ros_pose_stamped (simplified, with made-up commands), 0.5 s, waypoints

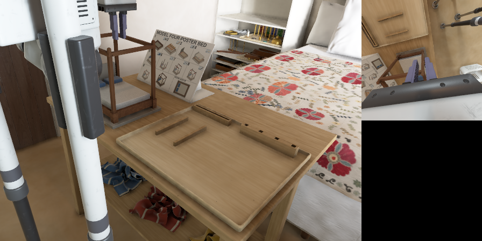R 500 81 378, 1 1 -100, -97 26 -1, 18. Base. Camera -175 -510 571, 77 40 -49, 49 -87 5
pose: {position: {x: 0.4999, y: 0.0812, z: 0.3778}, orientation: {x: -0.609, y: 0.793, z: 0.000, w: 0.005}}
gripper: {position: 0.0177}
base: {forward: 0.0000, left: 0.0000, turn_left: 0.000}

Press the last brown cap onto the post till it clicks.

pose: {position: {x: 0.4676, y: 0.0124, z: 0.3917}, orientation: {x: -0.610, y: 0.793, z: -0.002, w: 0.002}}
gripper: {position: 0.0703}
